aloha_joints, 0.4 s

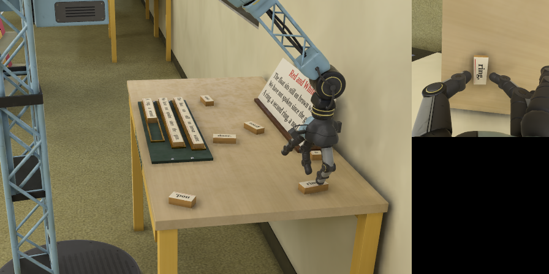R joints 56 83 31 67 -45 44 -106, 681 -488 59, 0 5 -100, -2 100 5, 39, tips 0 -32 175, 30 124 157, 0 30 178, -30 123 159. Torso joints 785. Base. Camera -131 -1735 754, 33 87 -38, 94 -35 2
[0.975, 1.442, 0.544, 1.167, -0.783, 0.764, -1.843, 0.25, 0.000, -0.032, 0.175, 0.030, 0.124, 0.157, 0.000, 0.030, 0.178, -0.030, 0.123, 0.159, 0.785, 0.000, 0.000, 0.000]

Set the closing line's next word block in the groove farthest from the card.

[0.971, 1.441, 0.541, 1.169, -0.784, 0.759, -1.838, 0.27, 0.000, -0.034, 0.176, 0.030, 0.124, 0.157, 0.000, 0.031, 0.178, -0.030, 0.125, 0.156, 0.785, 0.000, 0.000, 0.001]
